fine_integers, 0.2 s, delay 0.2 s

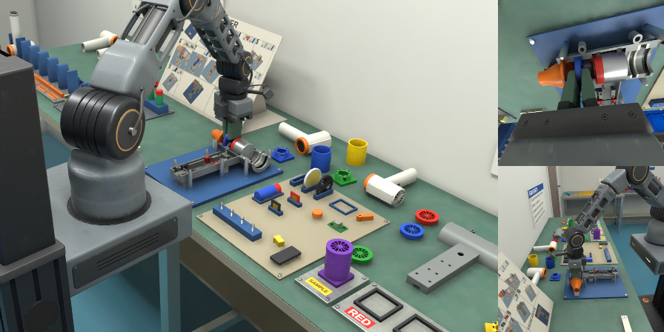R 541 153 71, 0 0 -100, -11 -99 0, 7. Base. Camera -519 -899 787, 64 60 -48, 70 -72 4
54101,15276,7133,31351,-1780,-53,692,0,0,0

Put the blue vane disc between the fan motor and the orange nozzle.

54105,15286,6344,31356,-1779,-37,1292,2,0,0
